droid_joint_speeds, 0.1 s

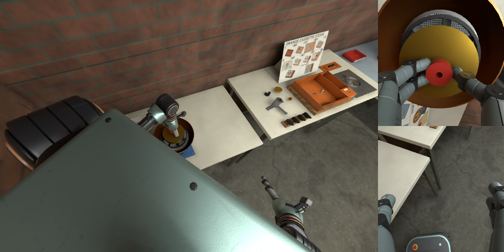R joints -45 -6 141 0 -50 89, 347 -228 312, 71 -1 -70, -7 -100 -6, 126, tips 0 -75 145, 12 74 147, -12 74 147. L joints -15 22 120 22 -102 76, 333 311 234, 0 0 -100, -42 -91 0, 26, tips 0 22 145, 12 -22 146, -12 -21 146. Torso joints 933. Base. Camera 104 40 916, 39 28 -87, 59 -81 0

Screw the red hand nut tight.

[0.00, 0.00, 0.00, 0.00, 0.00, 0.00, 0.00, 0.000, 0.000, 0.000, 0.000, 0.000, 0.000, 0.000, 0.000, 0.000, -0.02, 0.01, 0.01, -0.01, 0.00, -2.11, 0.91, 0.000, 0.000, 0.000, 0.000, 0.000, 0.000, 0.000, 0.016, -0.001, 0.000, 0.000, 0.000, 0.00]
